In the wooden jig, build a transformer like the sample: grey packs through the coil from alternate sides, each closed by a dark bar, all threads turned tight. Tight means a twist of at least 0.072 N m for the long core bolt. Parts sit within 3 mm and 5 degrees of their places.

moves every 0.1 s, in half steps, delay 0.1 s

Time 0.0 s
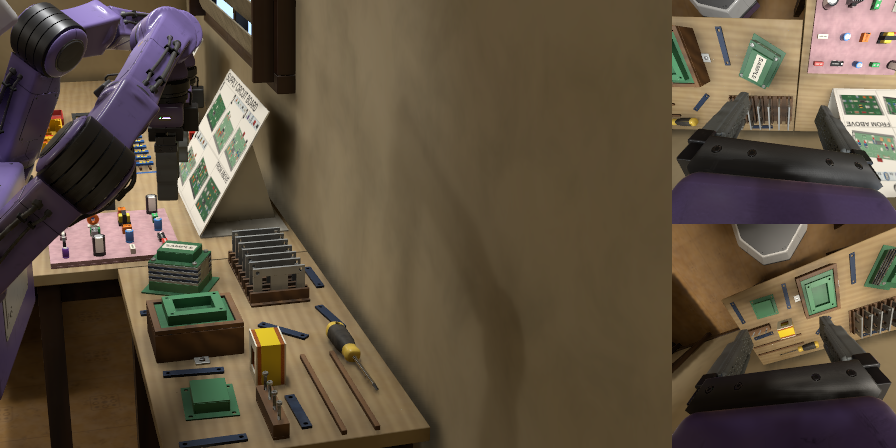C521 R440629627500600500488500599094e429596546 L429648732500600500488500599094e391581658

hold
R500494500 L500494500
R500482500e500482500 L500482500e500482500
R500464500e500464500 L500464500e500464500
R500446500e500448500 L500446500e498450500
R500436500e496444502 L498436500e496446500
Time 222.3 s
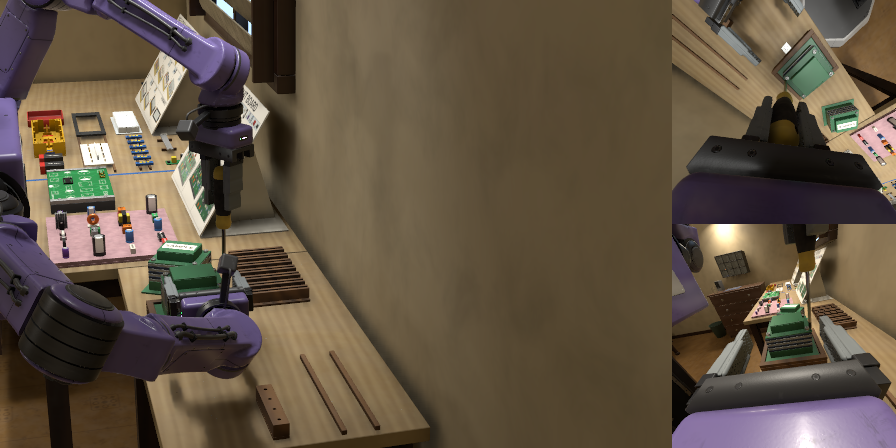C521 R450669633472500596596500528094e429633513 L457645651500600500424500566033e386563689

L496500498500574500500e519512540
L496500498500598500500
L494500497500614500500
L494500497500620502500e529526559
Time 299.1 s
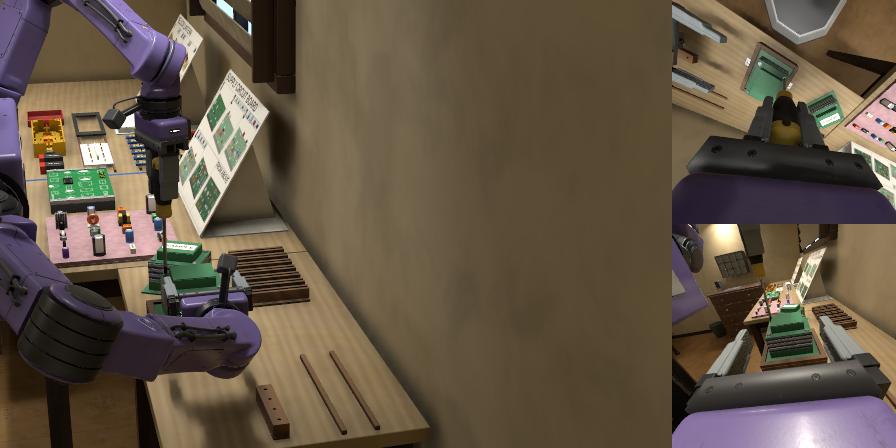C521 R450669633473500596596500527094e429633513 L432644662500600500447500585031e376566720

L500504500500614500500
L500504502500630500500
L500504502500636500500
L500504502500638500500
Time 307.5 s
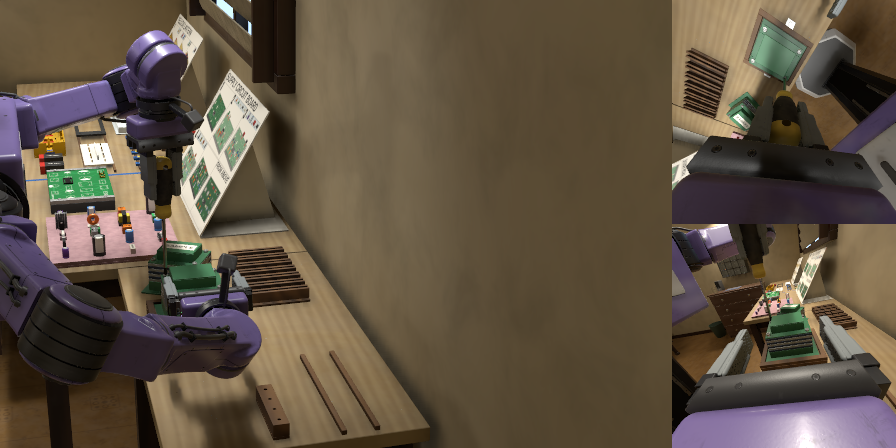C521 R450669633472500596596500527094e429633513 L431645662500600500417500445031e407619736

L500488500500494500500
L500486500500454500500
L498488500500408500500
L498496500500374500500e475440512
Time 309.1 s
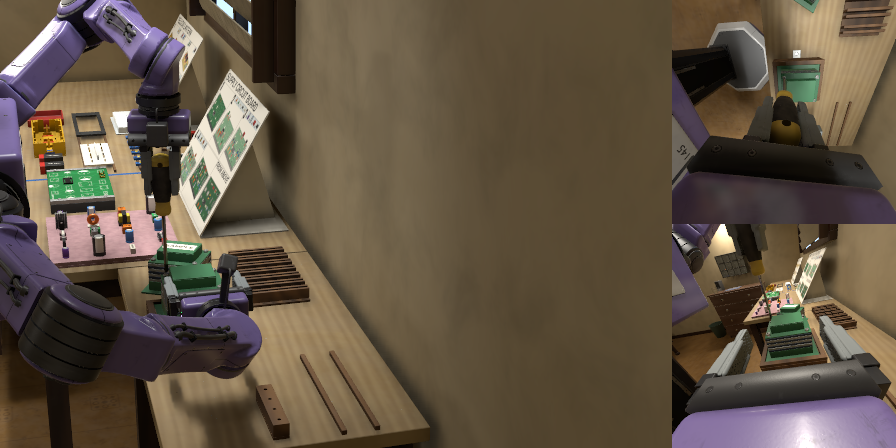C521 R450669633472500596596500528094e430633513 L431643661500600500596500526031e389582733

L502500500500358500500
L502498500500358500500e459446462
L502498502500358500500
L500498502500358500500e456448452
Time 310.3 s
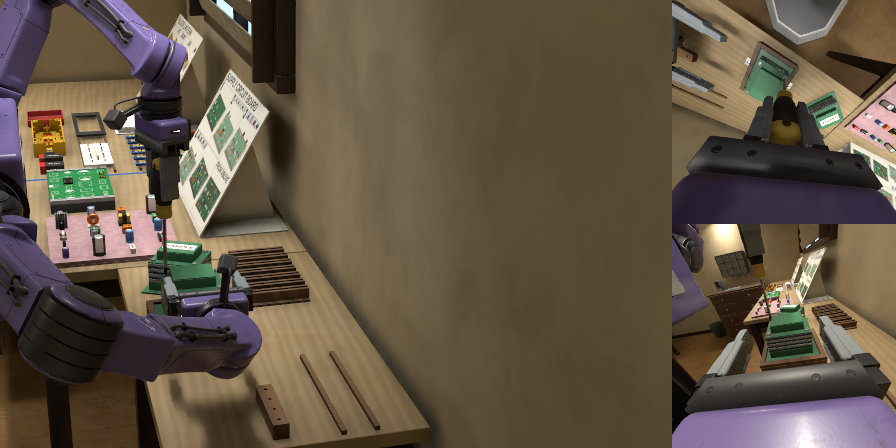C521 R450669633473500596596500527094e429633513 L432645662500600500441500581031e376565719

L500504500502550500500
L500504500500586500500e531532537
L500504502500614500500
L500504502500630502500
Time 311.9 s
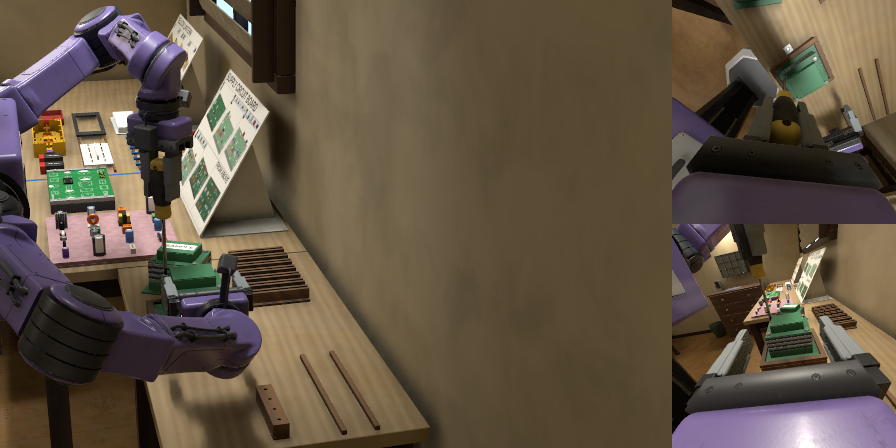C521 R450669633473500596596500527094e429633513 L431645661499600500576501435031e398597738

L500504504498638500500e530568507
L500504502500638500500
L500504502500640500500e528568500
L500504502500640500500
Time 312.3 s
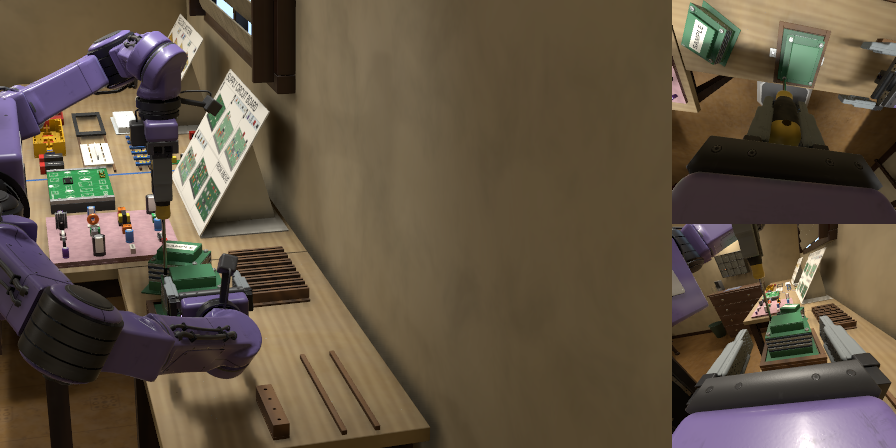C521 R450669633473500596596500527094e429633513 L431645662500600501504501400031e402608738

L500504504498640500500e525570494
L502504504498640500500
L502504502498632500500
L502504502500592500500e508530497
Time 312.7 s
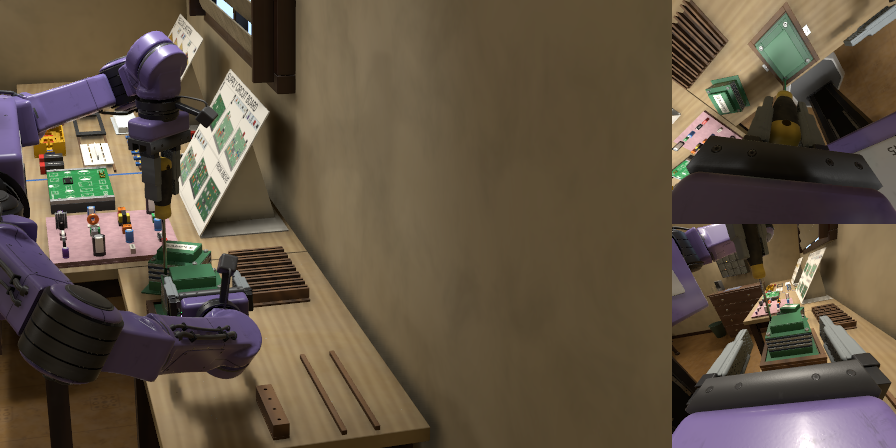C521 R450669633473500596596500527094e429633513 L431645662500600500430500429031e406618737

L500504500500550500500
hold
hold
hold
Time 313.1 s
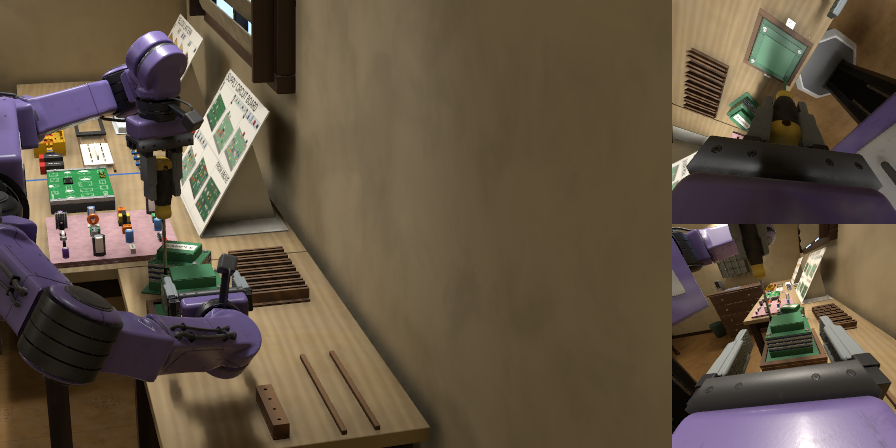C521 R450669633473500596596500527094e429633513 L431645662500600500417500445031e407619737

L500496500
L500488500500494500500
L500486500500454500500
L498488500500406500500
L498496500500374500500e477444510
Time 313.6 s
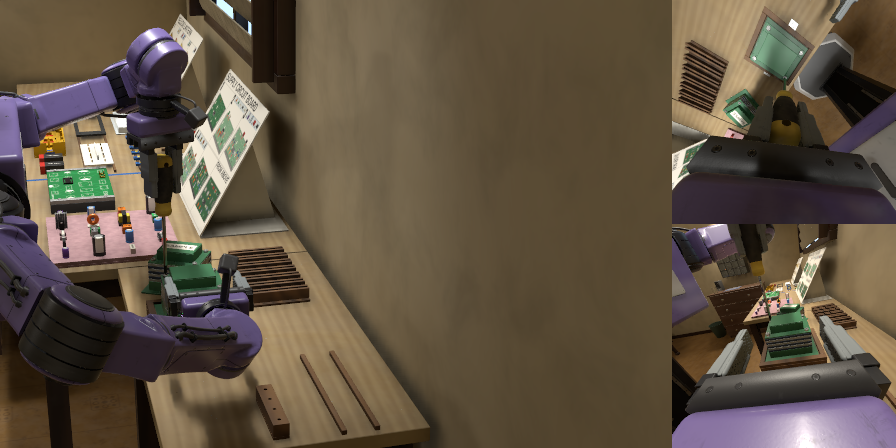C521 R450669633472500596596500528094e429633513 L431643662500600501432500426031e405614737

L500498500500362500500
L500498500500360500500
L500498498500358500500e470436501
L500498498500358498500
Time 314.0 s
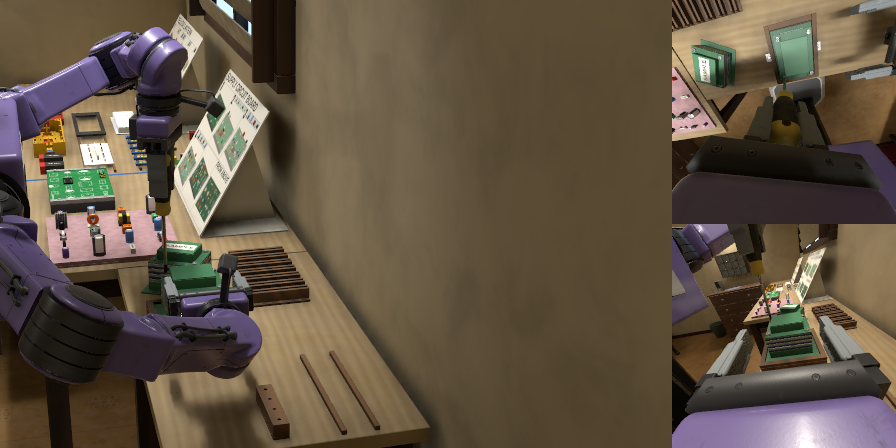C521 R450669633472500596596500528094e429633513 L431643662499600500511500401031e400603738

L500498498500358498500e470442495
L500498498500358500500
L500500498500358500500e469442489
L500500498500358500500
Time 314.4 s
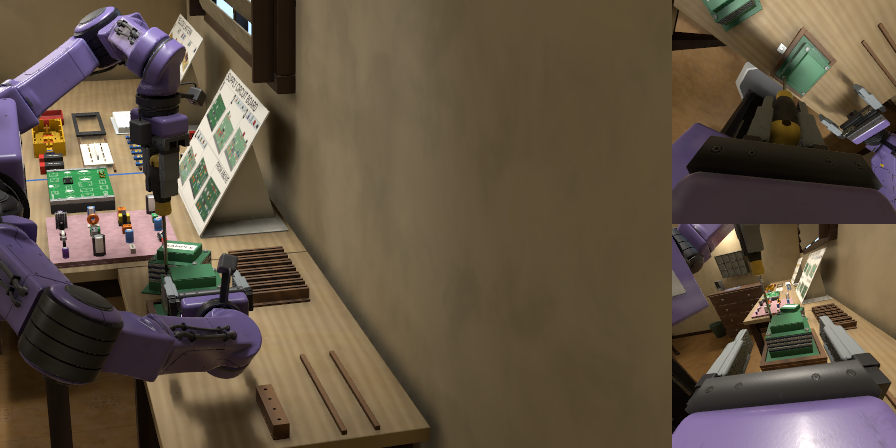C521 R450669633472500596596500528094e429633513 L431643661500600500583500444031e395592737

L500498500500360500500e466442481
L502498500500360500500
L502498500500358500500e464442475
L502498500500358500500
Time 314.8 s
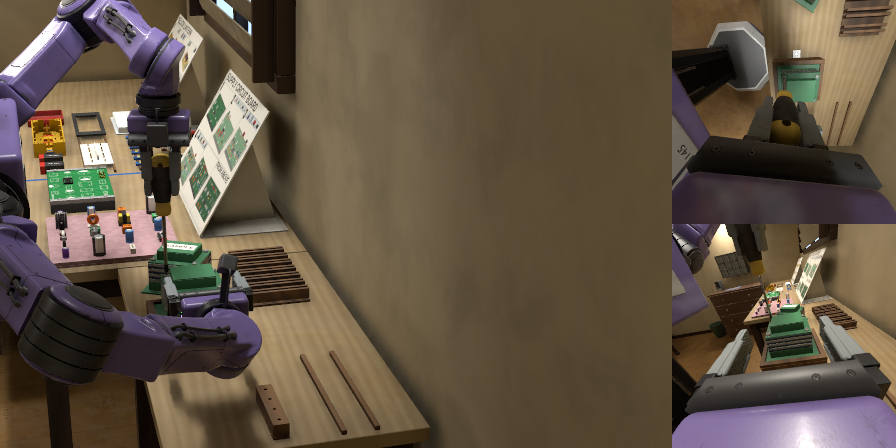C521 R450669633472500596596500528094e429633513 L431643661500600500596500527031e388582733

L502498500500358500500e463444467
L502498502500360500500
L502500502500360500500e460446456
L500498502500358500500
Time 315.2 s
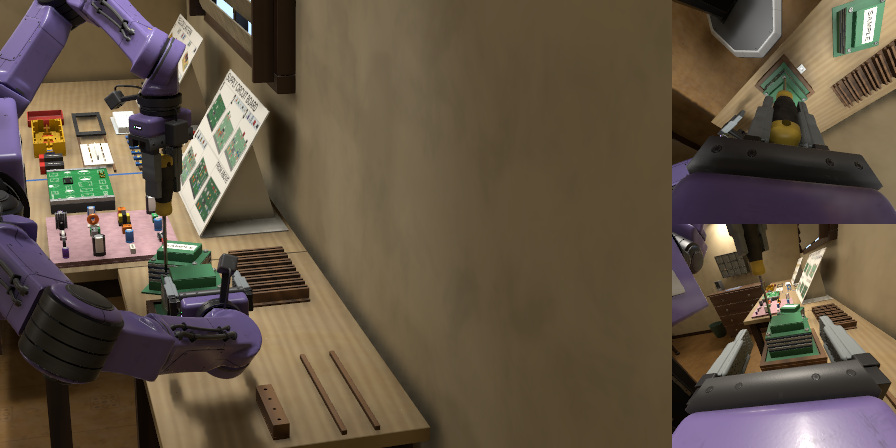C521 R450669633472500596596500528094e430633513 L432643661500600500542500591031e381571726

L500500502500358500500e460454450
L500500502502358500500e469468461
L500504502500366500500e484484479
L500508502500406500500
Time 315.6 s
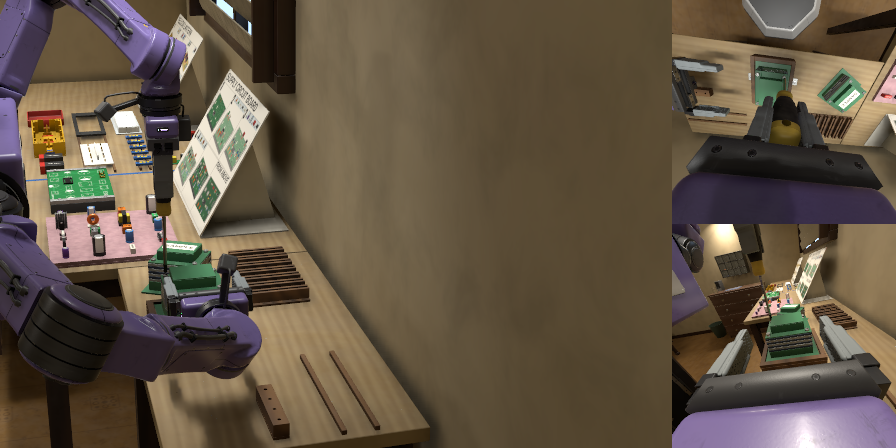C521 R450669633472500596596500528094e429633513 L432643662500600500459500591031e376565719

L500512502
L500510500e504502500
L500506500502502500500e508506505
L500504500502522500500
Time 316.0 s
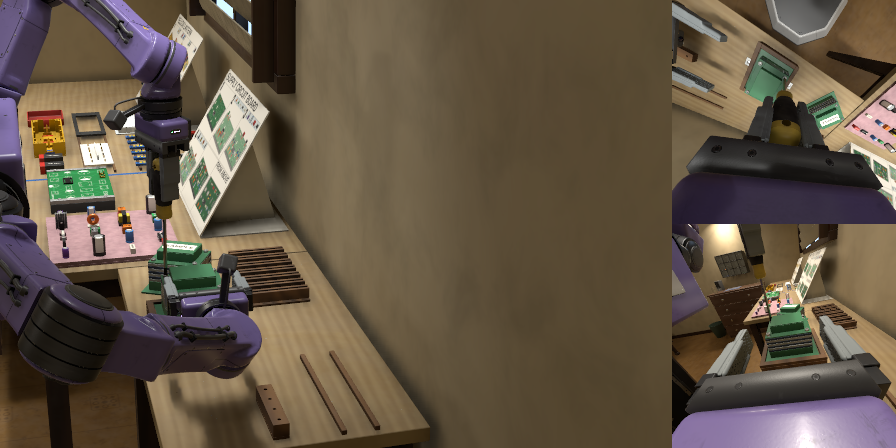C521 R450669633473500596596500527094e429633513 L432645662500600500441500581031e376565719

L500504502500546500500
L500504502500580500500
L500504502500608500500e536540543
L500504500500624500500
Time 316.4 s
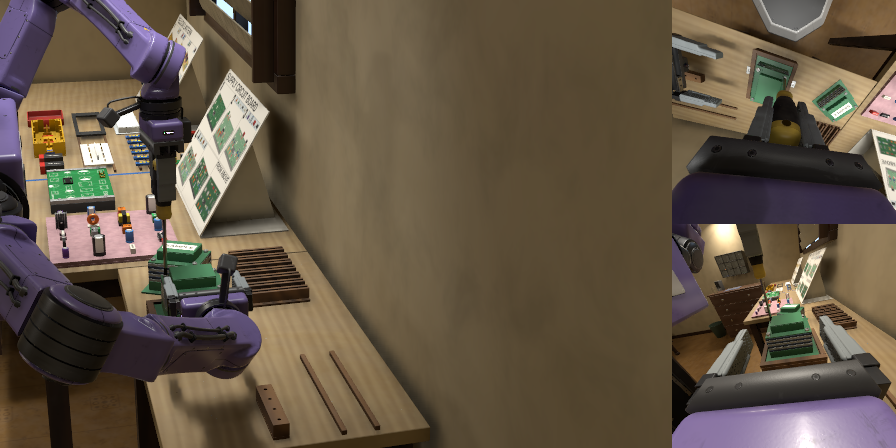C521 R450669633473500596596500527094e429633513 L432645661500600500477500597031e379569723

L500504500500630500500
L500504500500632500500
L500504500500632500500
L500504502500632500500e537554531
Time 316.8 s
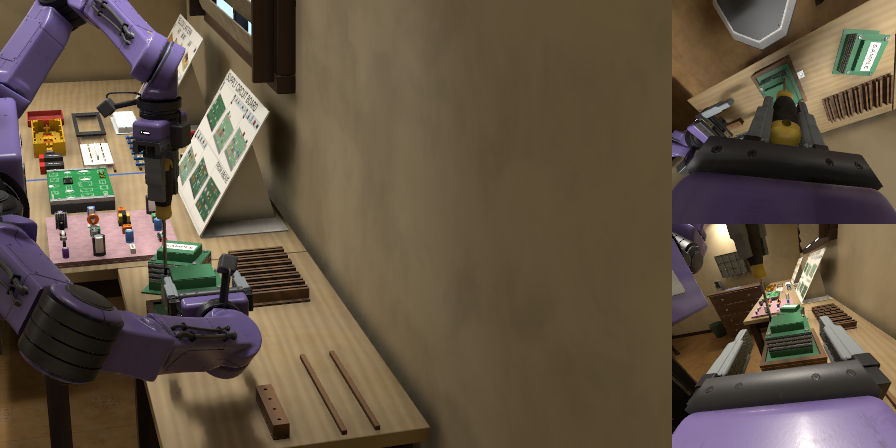C521 R450669633473500596596500527094e429633513 L432645661500600500552500586031e385576730

L500504502500626500500
L500504502500590500500
hold
hold
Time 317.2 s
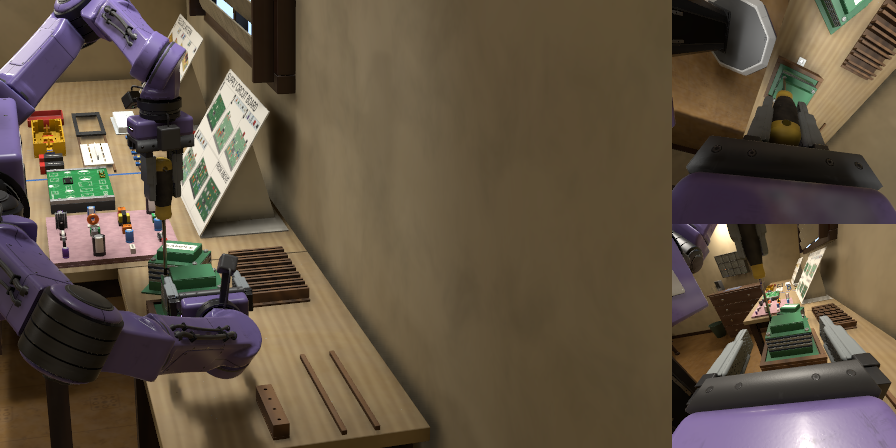C521 R450669633473500596596500527094e429633513 L431645661499600499589501545031e389583733

hold
hold
L500504502500522500500e510514505
L500504502500542498500
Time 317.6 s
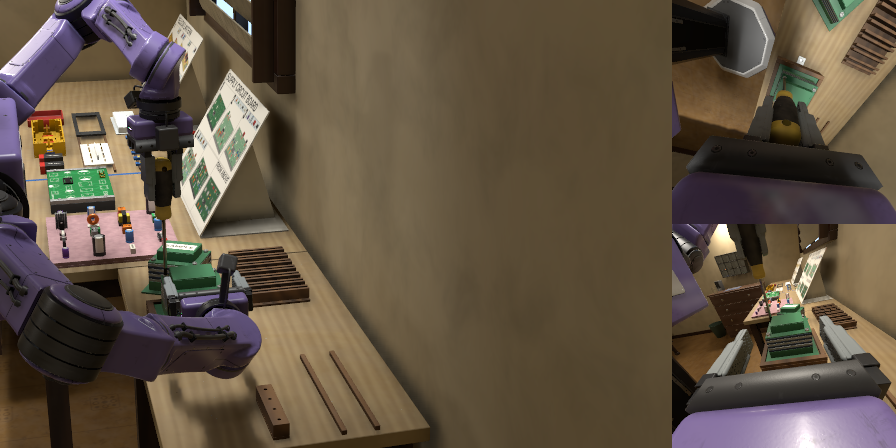C521 R450669633473500596596500527094e429633513 L431645661499600500591501541031e390583734

L500504502500570498500
L500504502500590500500e525542514
L500504502500604500500
L500504502500610500500e529552515
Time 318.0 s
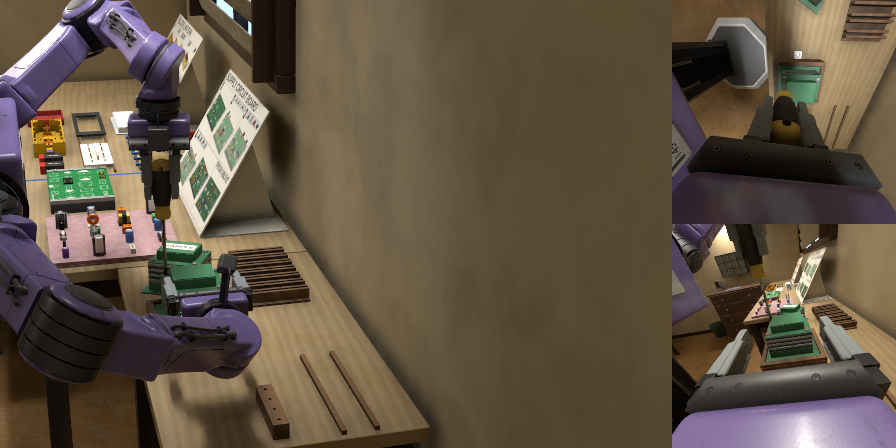C521 R450669633473500596596500527094e429633513 L431645661500600500600500504031e392587735

L500504502500610500500
L500504502500604498500
L500504502500574498500e517536508
L500504502500540500500
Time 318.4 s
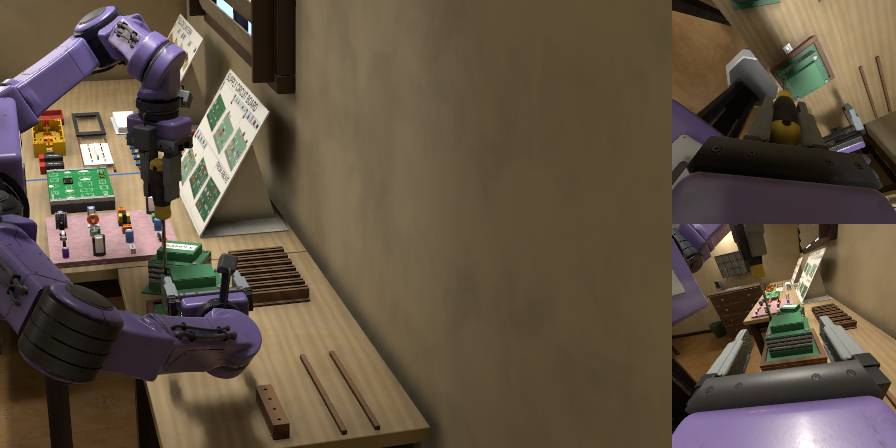C521 R450669633473500596596500527094e429633513 L431645661500600500581500441031e397596738

L502504502500516500500
hold
hold
L500500500500500500500
L500496500500492500500
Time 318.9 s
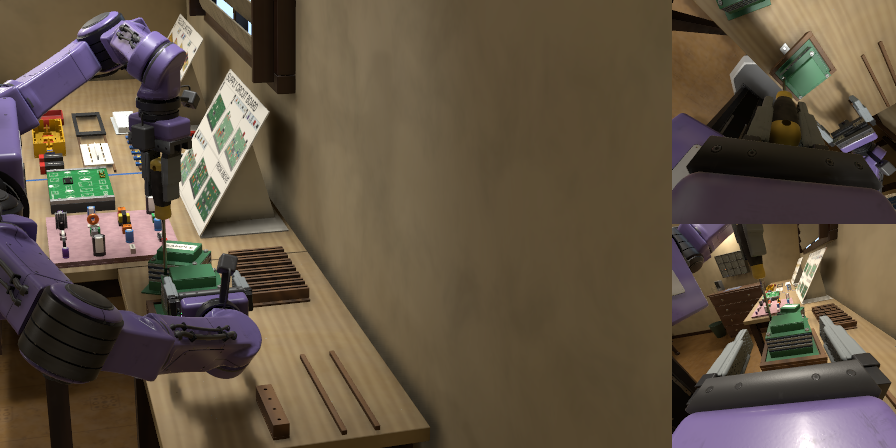C521 R450669633472500596596500528094e430633513 L431645661500600500579500439032e397597738

L500490500500486500500
L500482500500480500500
L498472500500466500500
L500468498500448500500e481464490
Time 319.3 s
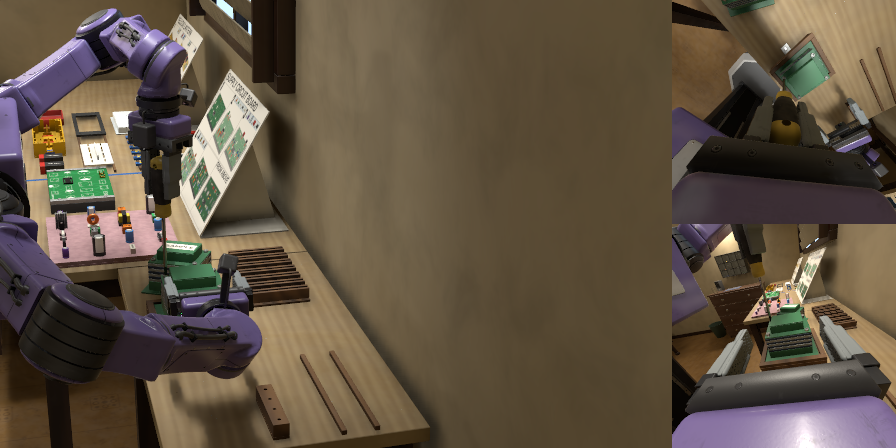C521 R450669633472500596596500528094e430633513 L431643661500600500584500446032e396594737

L500464496500418500500e473450484
L503462494500392500500e466438477
L503460488500374500500e461428469
L506464482500368500500e461426459
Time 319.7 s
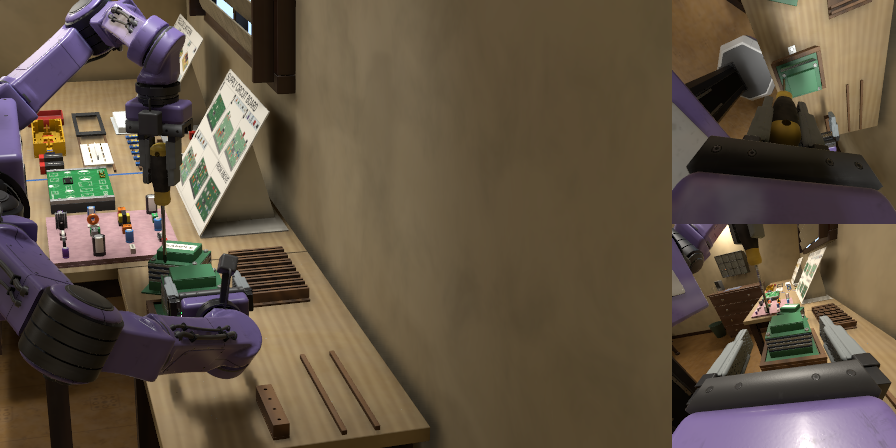C521 R450669633473500596596500527094e429633513 L432637661500600500600500495032e390584734

L508472473500366500500e466430447
L511482467500366500500e469434439
L511494463500366500500e472440433
L511504463500366500500e472444429
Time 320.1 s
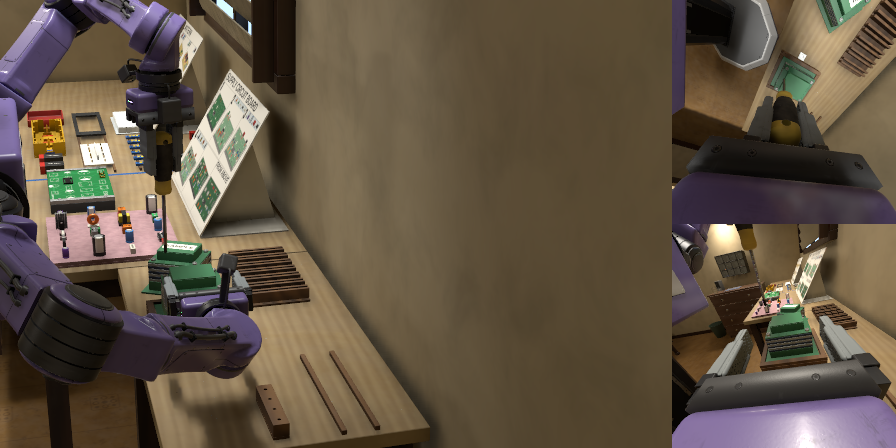C521 R450669633472500596596500528094e429633513 L433633656499600500572500570032e385572723

L511514463500364498500e474450426
L511520467500364498500e472454423
L509526471500366498500e482466432
L508528475500372500500e489478445
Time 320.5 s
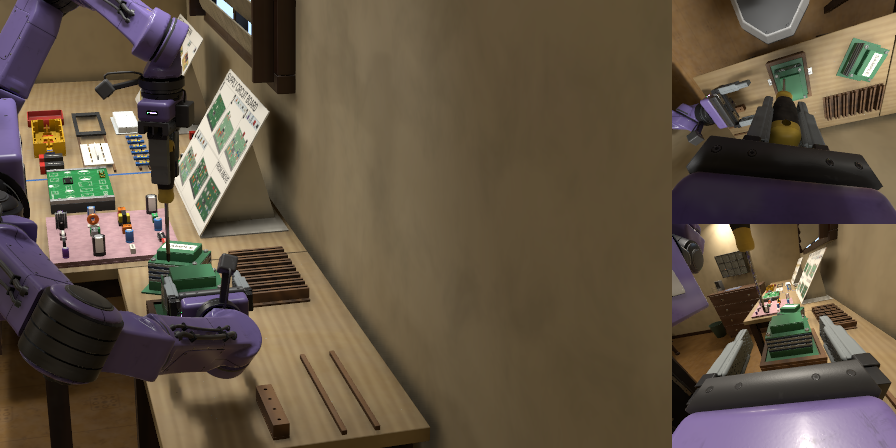C521 R450669633472500596596500528094e429633513 L435635650500600500497500600032e381563710

L506532482500398500500e501492466
L503532490498430500500e509500485
L500522496500462498500e508502499
L500510500e506502503
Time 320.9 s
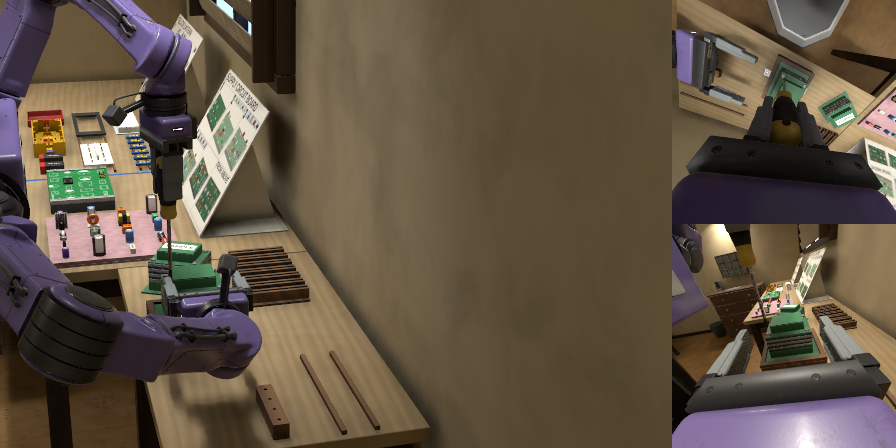C521 R450669633472500596596500528094e429633513 L436640647500600500445500584032e381562706

L500502500500496500500e502502502
L500500500
hold
L500500502500500500500
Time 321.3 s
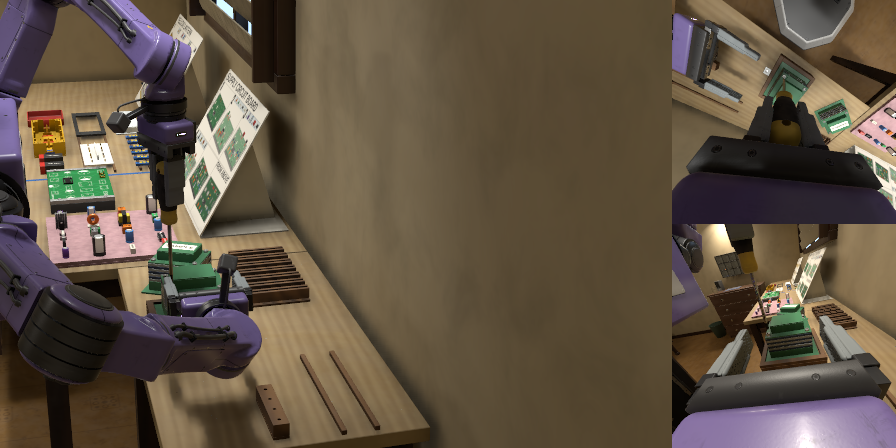C521 R450669633473500596596500527094e429633513 L436641646500600500439500579032e382563706

hold
hold
hold
L498506498
L498512498
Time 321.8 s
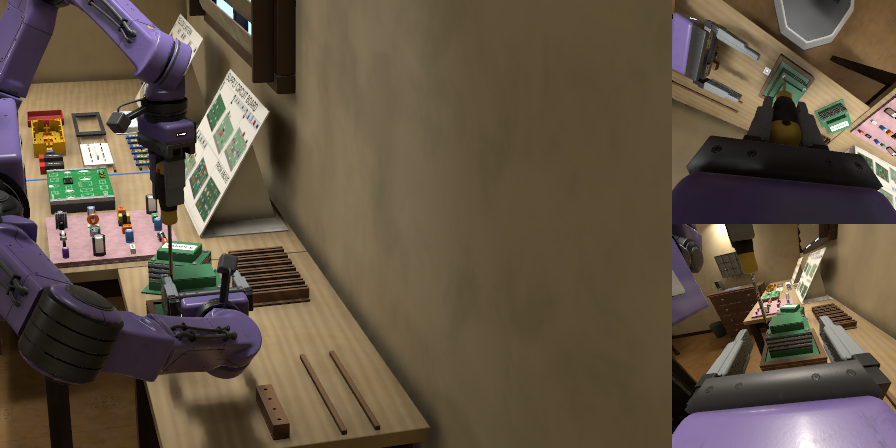C521 R450669633473500596596500527094e429633513 L436642647500600500439500579032e382563706

L498516498
L498514500500504500500
L500510500500520500500
L500506502500544500500
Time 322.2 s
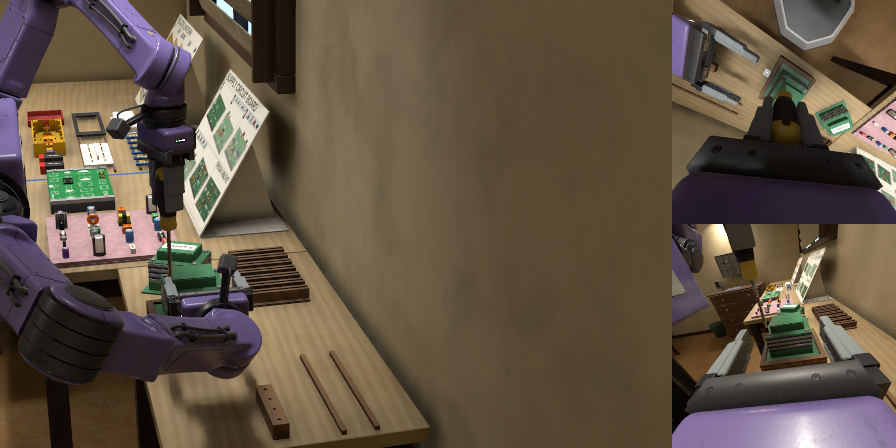C521 R450669633473500596596500527094e429633513 L436644646500600500442500582032e383563706

L500506502502574500500e531526533
L500506500502600500500
L500506500502614500500
L500504502500620502500e546548544
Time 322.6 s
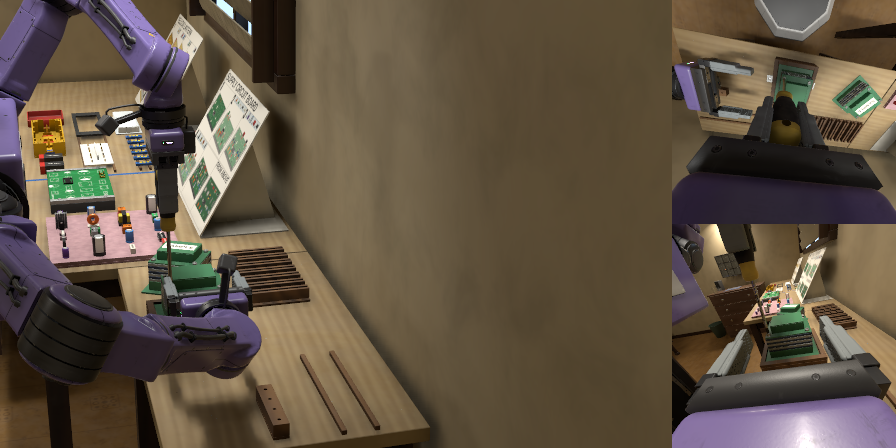C521 R450669633473500596596500527094e429633513 L436644646500600500491500600031e388568712

L500504502500622502500
L500504502500622502500e547556540
L500504502500622502500
L500504502500614500500e540554528
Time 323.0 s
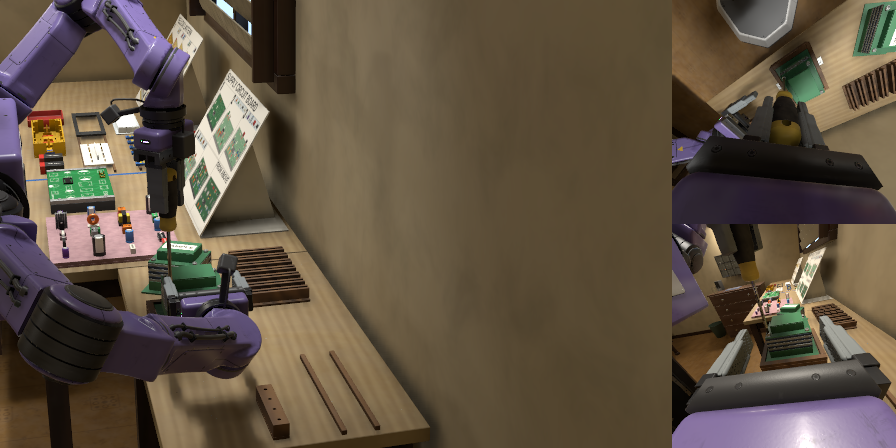C521 R450669633473500596596500527094e429633513 L436644646500600500560500580031e396577719

L500504502500580500500
L500504500500542500500
hold
hold
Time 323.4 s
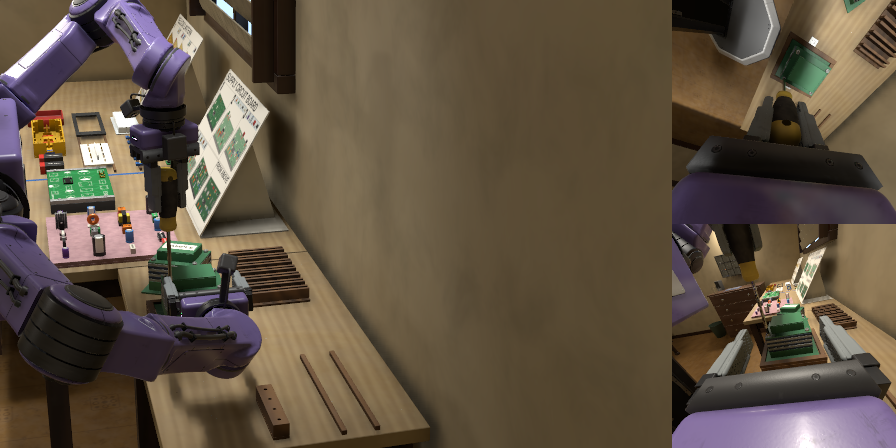C521 R450669633473500596596500527094e429633513 L436644646500600500584500554031e399582721

hold
L500504500500524500500
L500504500500552500500e517526510
L500504502500590500500
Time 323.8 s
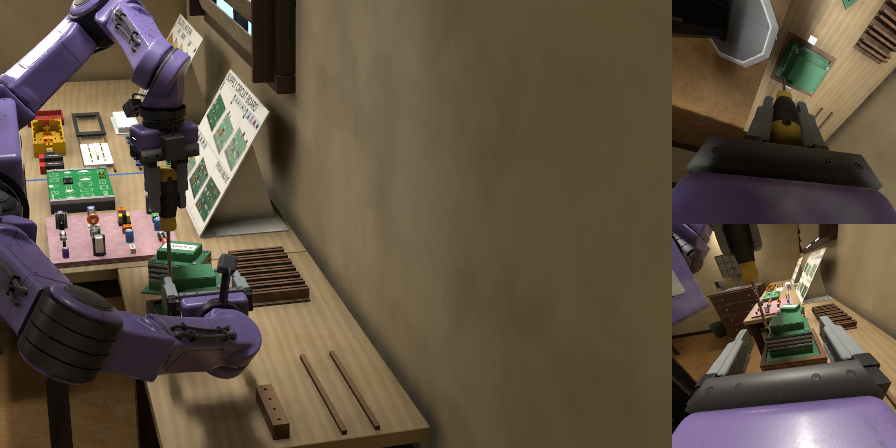C521 R450669633473500596596500527094e429633513 L436644646500600500590500543031e400583722

L500504502500618500500e537560517
L498504502500636500500
L498504502500642500500e539574513
L498504502500644502500
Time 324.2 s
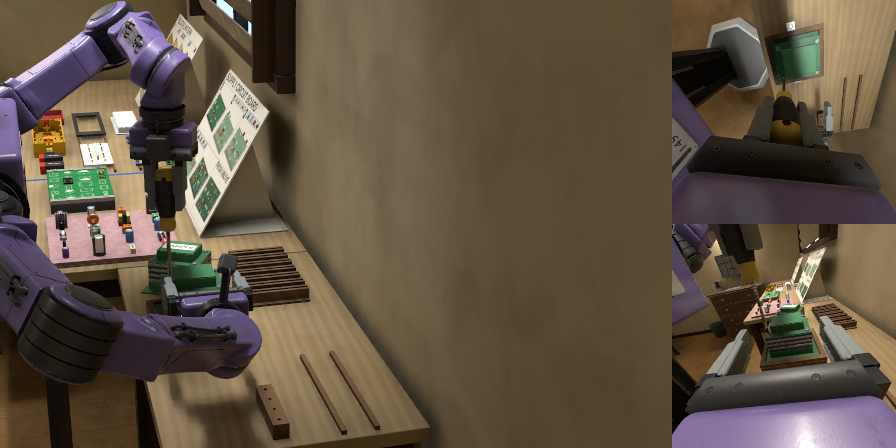C521 R450669633473500596596500527094e429633513 L435644646501600500595499469031e406593725

L500504502500644502500e536576505
L498504502502644502500
L498504502500644502500e532576497
L498504502500644502500
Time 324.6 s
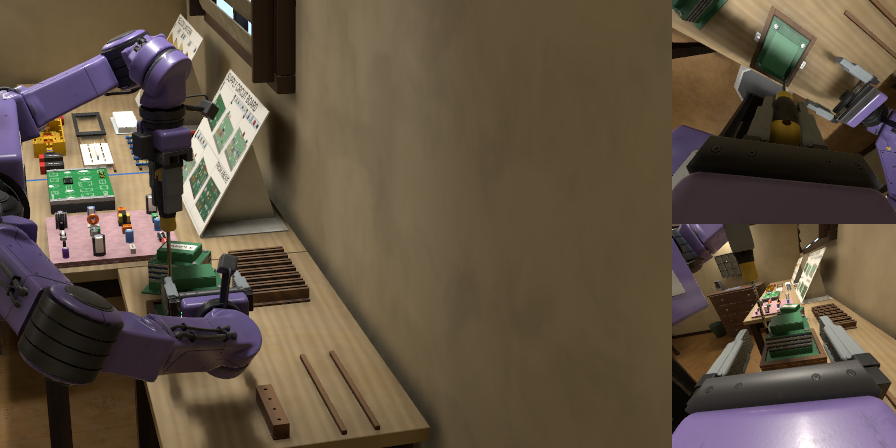C521 R450669633473500596596500527094e429633513 L435644646501600500538500407031e411605725

L500504502500644502500e527576488
L500504502502644502500
L500504502500644500500e517556485
L500504502500644500500e509532493
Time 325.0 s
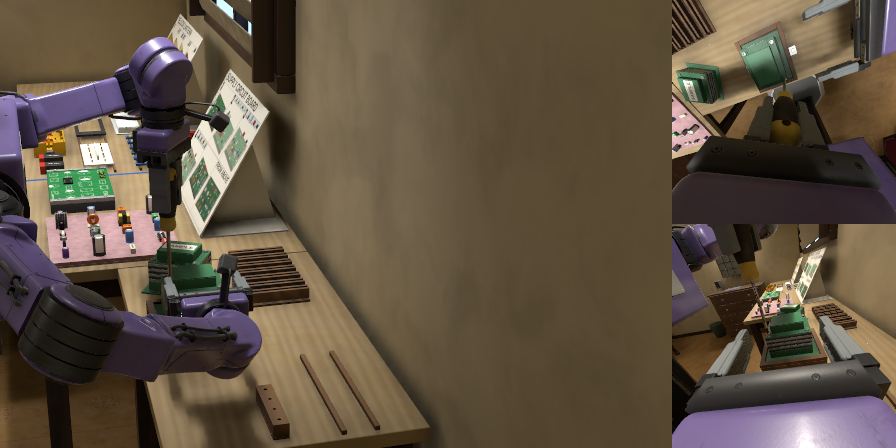C521 R450669633473500596596500527094e429633513 L435644646500600500454501411031e415616723

L500504502500636500500e502514500
L500504502500596500500
hold
L500504500502516502500
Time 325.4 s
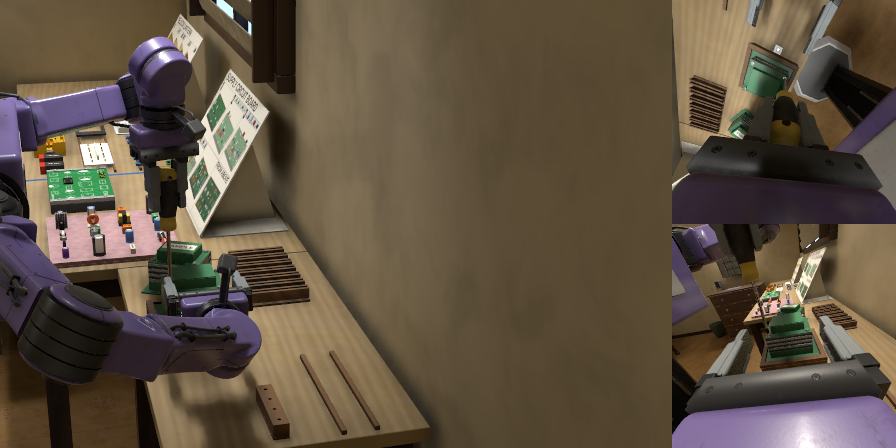C521 R450669633473500596596500527094e429633513 L436644647501600500411501455031e416619723

hold
hold
L500496502
L500488502500494500500
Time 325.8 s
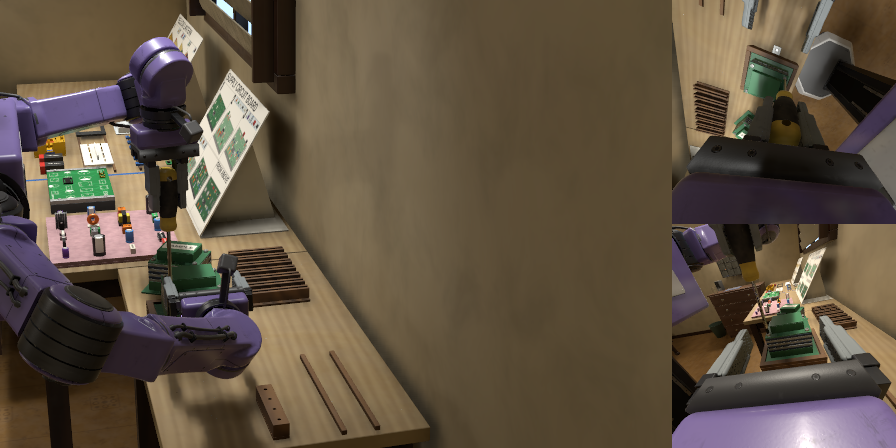C521 R450669633473500596596500527094e429633513 L436644646501600500410501457031e416618723

L500486502500452500500
L498490500500406500500
L498496500500374500500e477432514
L498498498500362500500
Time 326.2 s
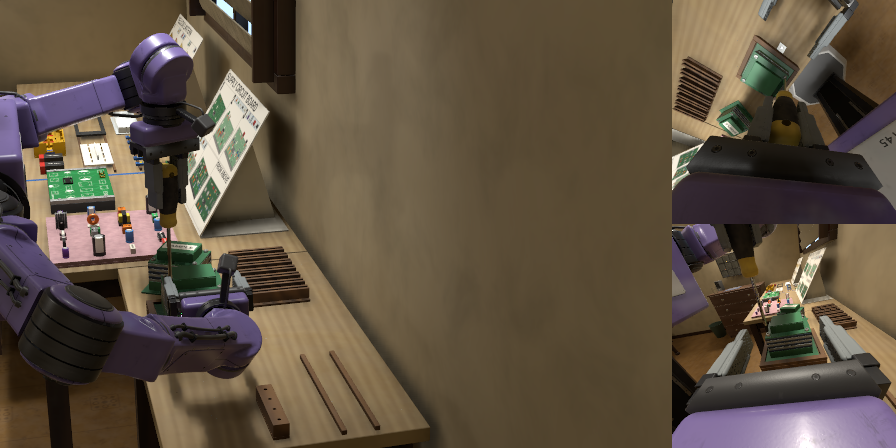C521 R450669633472500596596500528094e429633513 L435643647500600500438500422031e413610724

L500498500500360500500e473434508
L500498500500358500500
L500498500500358500500e468434501
L500498500500358498500
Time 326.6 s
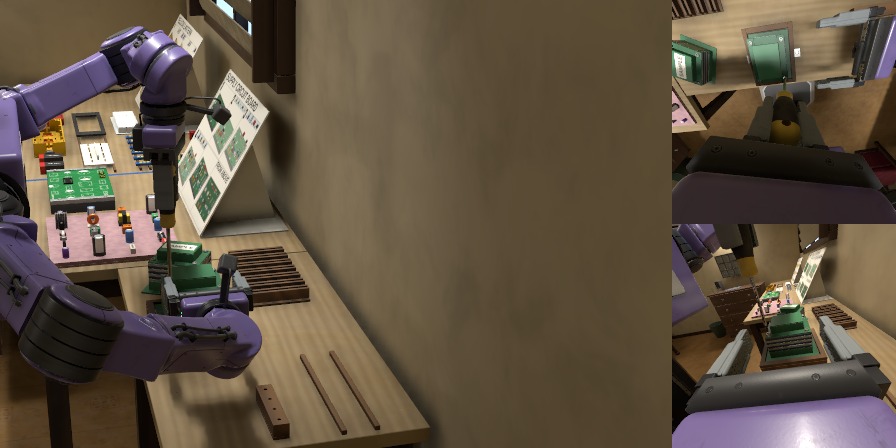C521 R450669633472500596596500528094e429633513 L435643646500600501519501402031e408598725

L498498498500358498500e464434493
L498498498500360498500
L500498500500360500500
L500498500500358500500e458436480
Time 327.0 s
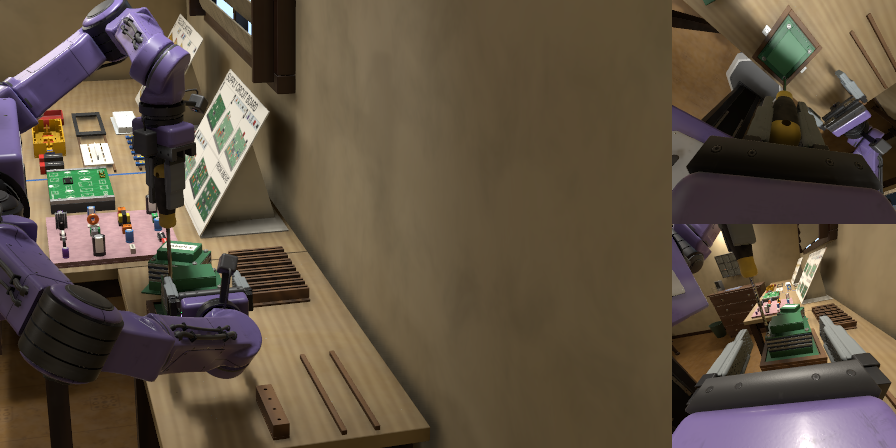C521 R450669633472500596596500528094e429633513 L435643646500600501587500451031e401585723

L500498500498358500500
L500500500500358500500
L502500500500358500500e453440464
L502498498500358500500
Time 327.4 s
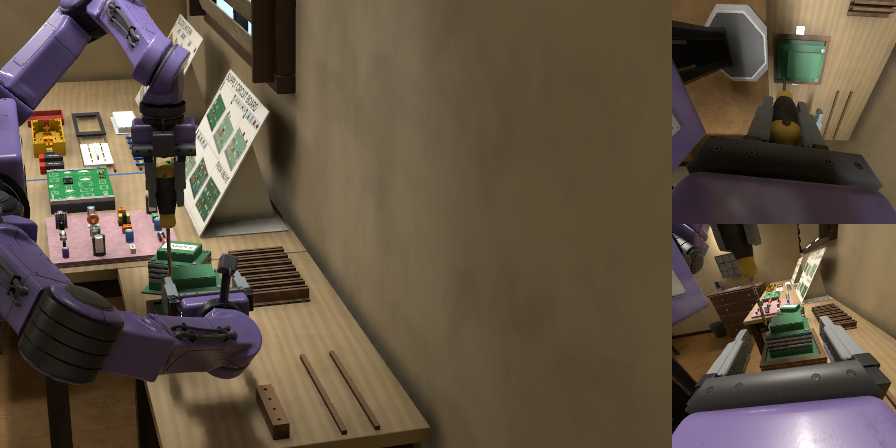C521 R450669633472500596596500528094e429633513 L435643646500600500597500524031e396577719

L502498498500360498500e451446458
L500498500500360498500
L500500502500360500500e448452447
L500498502500358500500e456464454
